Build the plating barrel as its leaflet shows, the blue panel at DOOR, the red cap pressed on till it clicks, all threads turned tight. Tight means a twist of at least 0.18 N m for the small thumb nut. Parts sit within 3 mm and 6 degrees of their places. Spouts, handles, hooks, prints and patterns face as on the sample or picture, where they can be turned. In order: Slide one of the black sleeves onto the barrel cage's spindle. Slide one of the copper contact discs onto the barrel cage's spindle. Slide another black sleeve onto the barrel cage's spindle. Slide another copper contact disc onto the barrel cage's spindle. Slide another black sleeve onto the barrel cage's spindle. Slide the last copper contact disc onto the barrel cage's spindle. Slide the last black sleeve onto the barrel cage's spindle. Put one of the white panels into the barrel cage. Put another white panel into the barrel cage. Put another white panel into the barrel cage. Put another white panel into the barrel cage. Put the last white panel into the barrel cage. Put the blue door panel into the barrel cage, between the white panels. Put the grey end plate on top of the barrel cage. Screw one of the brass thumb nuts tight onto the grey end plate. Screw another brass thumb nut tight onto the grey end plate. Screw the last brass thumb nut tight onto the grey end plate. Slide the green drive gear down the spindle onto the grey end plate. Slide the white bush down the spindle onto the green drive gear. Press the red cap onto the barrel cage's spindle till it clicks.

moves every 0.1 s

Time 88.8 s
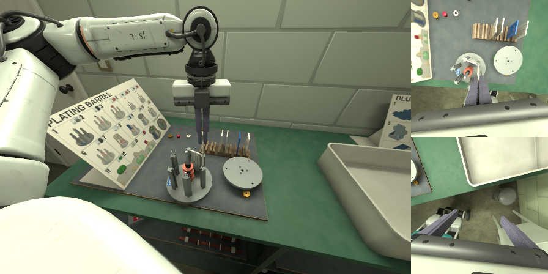C538 R615554246500600500584500446128e604491172 L498568330500600500600500503003e423509323 E532538

hold
hold
hold
hold
L500498500
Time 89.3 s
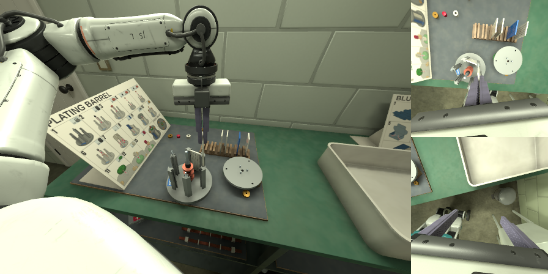C538 R615554246500600500584500446128e604491172 L498569330500600500600500503003e423509323 E532538

L500496500
L500497500501500501500
hold
L500500500500500500500
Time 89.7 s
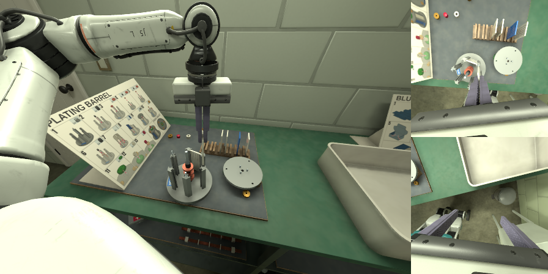C538 R615554246500600500584500446128e604491172 L498568330499600500600501503003e424509323 E532538

hold
hold
L500500498
L501501497
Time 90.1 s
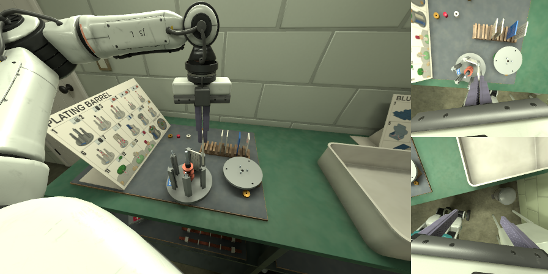C538 R615554246500600500584500446128e604491172 L498568330500600500600500503003e424509323 E532538

L501503498
L500505500
L500506500
L500505500
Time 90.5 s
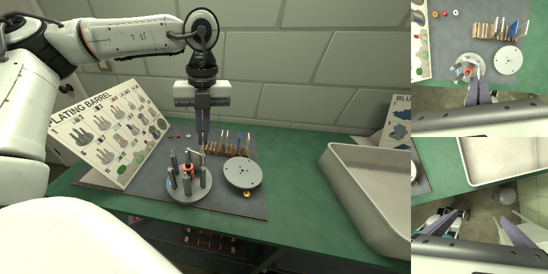C538 R615554246500600500584500446128e604491172 L498569329500600500600500503003e424509323 E532538

L500503500
hold
hold
L500506500
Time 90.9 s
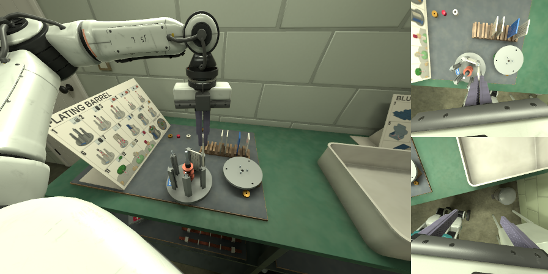C538 R615554246500600500584500446128e604491172 L498570329500600500600500503003e424510324 E532538

L500513500
L500521500
L500527500
L499531500500499499500e498509503
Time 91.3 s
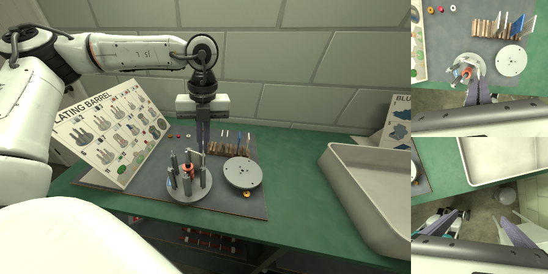C538 R615554246500600500584500446128e604491172 L498577329500600500600500503003e423513325 E532538

L499531500
L500529500
L500527500
L500519500
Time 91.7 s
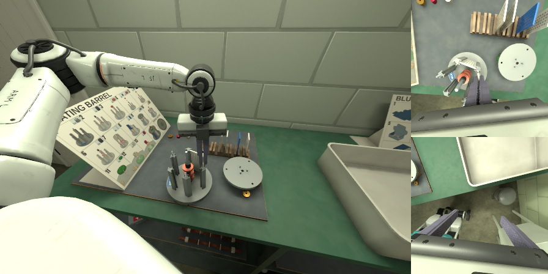C538 R615554246500600500584500446128e604491172 L498593329500600500600500504003e423518327 E532538

L500511500500500500510
hold
hold
hold
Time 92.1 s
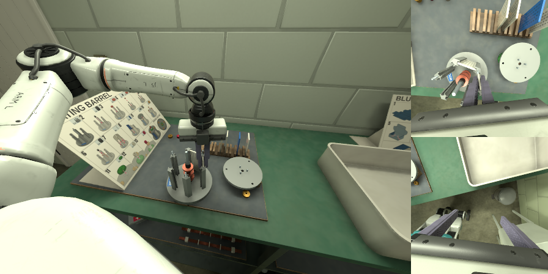C538 R615554246500600500584500446128e604491172 L498595329500600500600500504013e423519327 E532538

hold
hold
hold
hold
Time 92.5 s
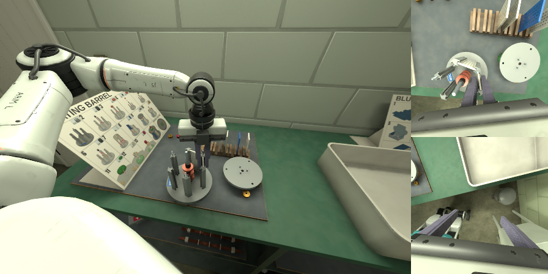C538 R615554246500600500584500446128e604491172 L498595329500600500600500504013e423519327 E532538

L500493500
L501484501500500500508
L504472503
L510465507501501500500e509484497
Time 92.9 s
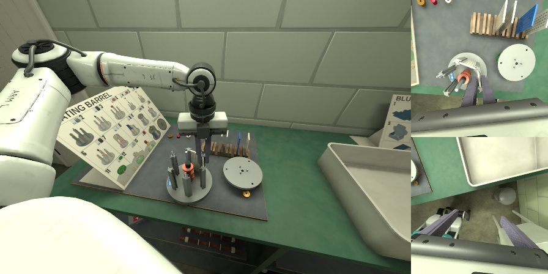C538 R615554246500600500584500446128e604491172 L498590330500600500600500504013e423517326 E532538

L523471518502504500500e524483500
L535483528503506501500
L542494533503506501500
L543499534504506500500
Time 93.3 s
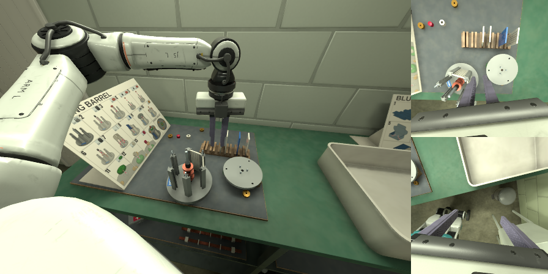C538 R615554246500600500584500446128e603491172 L512579341500600504600500496021e438512327 E532538

L543501534504506499500
L544501534504507499500e546503499
L544501534505507499500
L543501534505506499500
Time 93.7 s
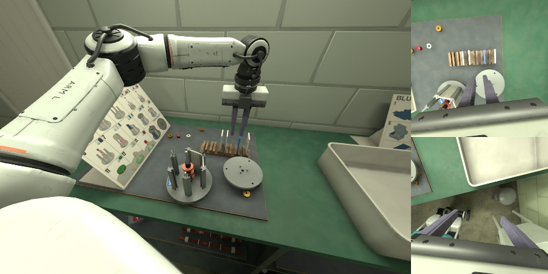C538 R615554246500600500584500446128e603491172 L532579355501600509599500486021e459513327 E532538

L541506532504506499500
L536512528504505499500
L523515519504503499500
L510515509
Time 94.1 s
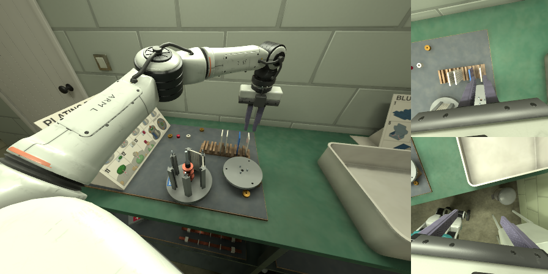C538 R615554246500600500584500446128e603491172 L546582365502599512598500480021e478520323 E532538

L502509504
hold
hold
hold
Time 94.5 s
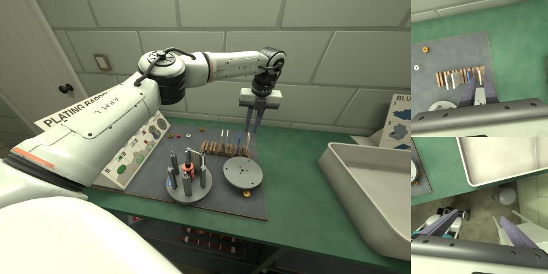C538 R615554246500600500584500446128e604491172 L547585367503599514598500479021e479521323 E532538

L500507500
L500514500
L500521500
L500523499
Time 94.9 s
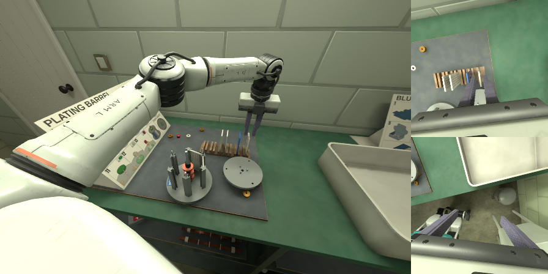C538 R615554246500600500584500446128e604491172 L547591367503599514598500479021e478523324 E532538

L500518500
L500511500
hold
hold
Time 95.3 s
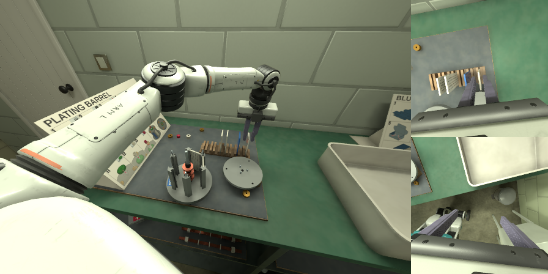C538 R615554246500600500584500446128e604491172 L547596367503599514598500479021e478526325 E532538

L500500500
L500500500500501500479
hold
hold
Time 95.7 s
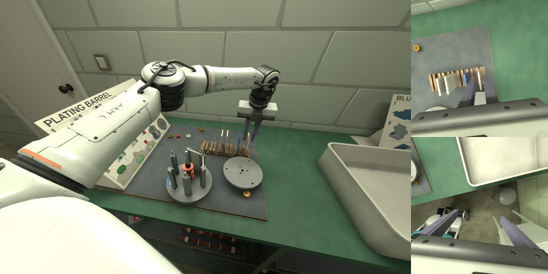C538 R615554246500600500584500446128e604491172 L547596367503599514598500479021e478526325 E532538

hold
hold
hold
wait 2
L500493500
